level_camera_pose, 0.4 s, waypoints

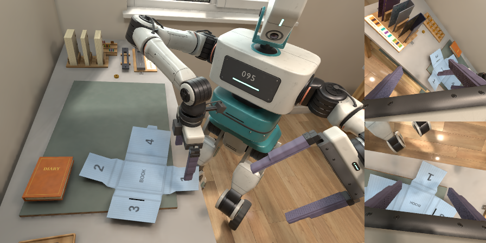R 70 575 460, 0 100 0, 21 0 -98, 128. L 243 412 257, -70 71 -8, -66 -61 43, 128. Base. Camera 1504, 8 67 74, 99 -11 0
R517644365500600500521500402128 L561603314430571492434439543128 B500500500

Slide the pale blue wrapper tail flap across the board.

R522661362500600500493500400128
